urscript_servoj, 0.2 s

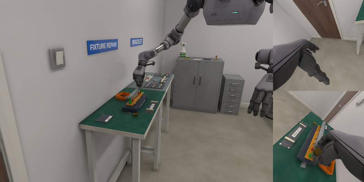R joints -26 44 102 60 -40 -32, 332 -438 117, -1 -1 -100, 87 49 -1, 31, tips 15 24 124, 23 70 125, 5 70 125, -11 40 66, -27 38 59. L joints -20 22 121 13 -63 12, 381 348 206, 0 0 -100, -100 0 0, 96, tips 15 12 123, 26 -105 124, 5 -106 125, -16 -106 122, -40 -102 103. Torso joints 680. Base. Camera 1158 557 476, -59 -75 -30, -79 62 1
servoj([-0.4530, 0.7704, 1.7737, 1.0444, -0.6906, -0.5556]) # right
rq_move(173) # right
set_thumb([0.015, 0.024, 0.124]) # right
set_index([0.023, 0.070, 0.125]) # right
set_middle([0.005, 0.070, 0.125]) # right
set_ring([-0.011, 0.040, 0.066]) # right
set_little([-0.027, 0.038, 0.059]) # right
servoj([-0.3449, 0.3819, 2.1109, 0.2316, -1.0979, 0.2166]) # left
rq_move(0) # left
set_thumb([0.015, 0.012, 0.123]) # left
set_index([0.026, -0.105, 0.124]) # left
set_middle([0.005, -0.106, 0.125]) # left
set_ring([-0.016, -0.106, 0.122]) # left
set_little([-0.040, -0.102, 0.103]) # left
set_torso([0.680])
set_base([0.000, 0.000, 0.0000])

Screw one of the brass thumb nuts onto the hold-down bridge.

servoj([-0.3158, 0.8161, 1.6504, 1.3985, -0.9603, -1.1383]) # right
set_index([0.022, 0.070, 0.125]) # right
servoj([-0.3450, 0.3833, 2.1111, 0.2320, -1.0978, 0.2176]) # left
set_base([0.000, 0.000, -0.0003])
